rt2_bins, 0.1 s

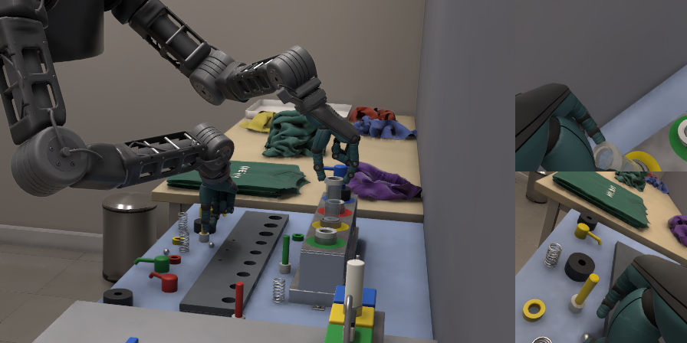R 333 58 58, -11 1 -99, 14 99 0, 15, tips 15 26 124, 15 68 125, 7 44 74, -10 40 66. L 600 -32 207, -4 4 -100, -100 1 4, 19, tips 16 -22 124, 15 -69 125, 7 -45 63, -10 -43 56. Base. Camera 712 -1510 559, -17 96 -23, 98 19 4

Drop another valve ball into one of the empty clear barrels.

0 129 129 121 128 128 129 216 128 128 128 128 128 128 128 128 128 128 128 128 128 128 122 128 128 128 243 128 128 128 128 128 128 128 128 128 128 128 128 128 128 128
